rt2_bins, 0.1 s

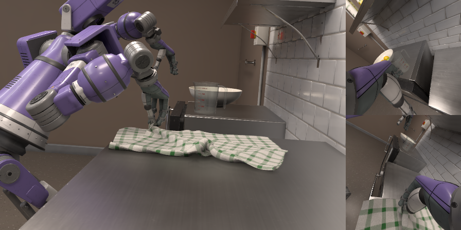R 134 -450 941, 0 0 -100, 95 31 0, 0, tips 7 47 121, 20 45 123, 3 59 128, -12 47 121. L 475 -96 1074, 0 0 -100, -100 0 0, 96, tips 15 12 123, 21 -106 124, 4 -106 125, -13 -107 122. Camera -613 -1390 1144, 66 74 -15, 75 -66 6

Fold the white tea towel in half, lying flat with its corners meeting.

0 131 130 126 128 128 132 255 128 128 128 128 128 128 128 128 128 128 128 128 128 128 128 128 128 128 0 128 128 128 128 128 128 128 128 128 128 128 128
